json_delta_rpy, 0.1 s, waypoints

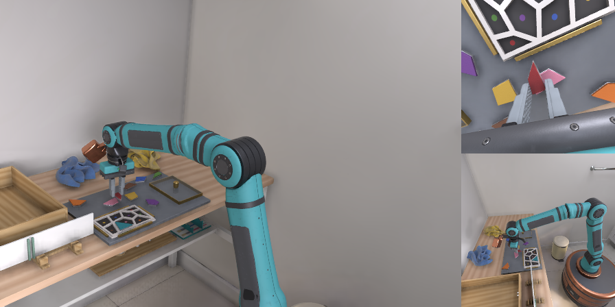R 777 205 62, 0 0 -100, -11 99 0, 22. Base. Camera -672 705 916, 76 -51 -40, -51 -85 11

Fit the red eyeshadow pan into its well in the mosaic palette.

{"arm": {"position": {"x": -28.8, "y": -20.4, "z": 0.0}, "rotation": {"roll": 0.0, "pitch": 0.1, "yaw": -41.7}, "grip": 0.18}, "base": {"forward": 0.3, "left": 1.0, "turn_left": 0.0}}
